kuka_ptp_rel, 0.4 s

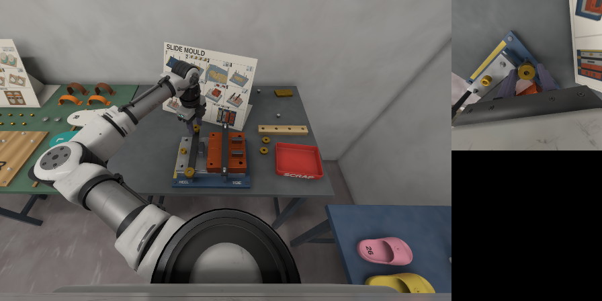R joints -65 87 87 102 -87 -93 82, 734 120 85, 1 1 -100, 87 -49 0, 43. Torso joints 648. Base. Head 0 54. Camera 243 0 610, 58 0 -81, 0 -100 0

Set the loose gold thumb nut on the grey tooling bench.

PTP_REL {A1 0.07, A2 -0.34, A3 -0.24, A4 0.06, A5 0.45, A6 -0.40, A7 19.14}
GRIP(2.7)
